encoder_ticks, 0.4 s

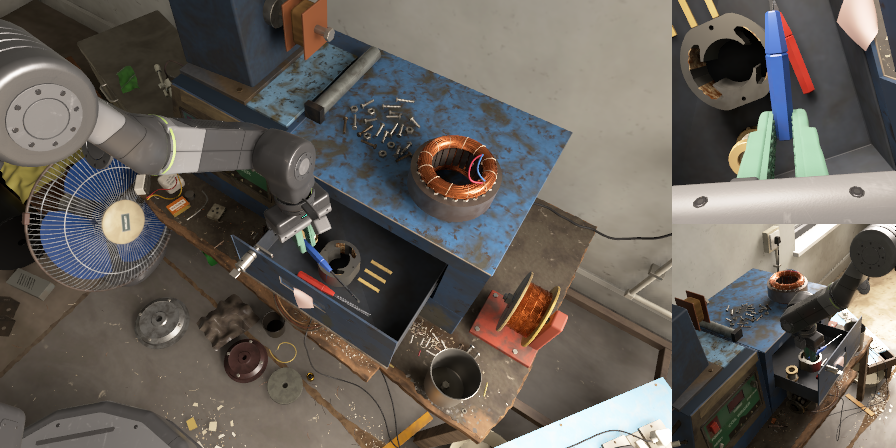R joints 49 77 54 -10 51 -71, 413 -555 575, -12 -7 -99, -48 88 0, 12. Torso joints 340. Camera -27 -533 1340, 52 -10 -85, -18 -98 0
2609,2928,2657,1936,2628,1235,12,340

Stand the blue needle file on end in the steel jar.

2700,2865,2613,2103,2702,1087,0,340
